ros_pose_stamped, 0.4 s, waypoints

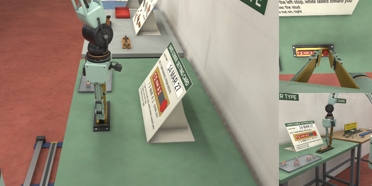R 354 -450 70, 0 0 -100, -99 16 0, 31. Camera -664 -506 758, 86 -8 -51, -8 -100 2
pose: {position: {x: 0.3543, y: -0.4498, z: 0.0696}, orientation: {x: 0.648, y: -0.762, z: 0.000, w: 0.000}}
gripper: {position: 0.0306}

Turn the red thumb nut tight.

pose: {position: {x: 0.3543, y: -0.4498, z: 0.0695}, orientation: {x: 0.640, y: -0.769, z: 0.000, w: 0.000}}
gripper: {position: 0.0181}
